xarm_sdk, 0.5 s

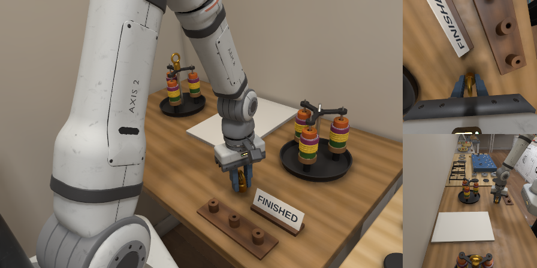R 413 157 879, 0 0 -100, -98 17 0, 24. Base. Camera 72 -319 1393, 39 76 -52, 85 -52 -11
arm.set_servo_cartesian([412.6, 156.9, 879.4, -179.9, 0.2, -100.0])
arm.set_gripper_position(182)
base.move(0.0, 0.0, 0.0)

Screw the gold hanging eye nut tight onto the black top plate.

arm.set_servo_cartesian([451.9, 151.3, 962.0, -179.9, 0.2, -91.2])
arm.set_gripper_position(0)
base.move(0.2, 0.0, 0.0)
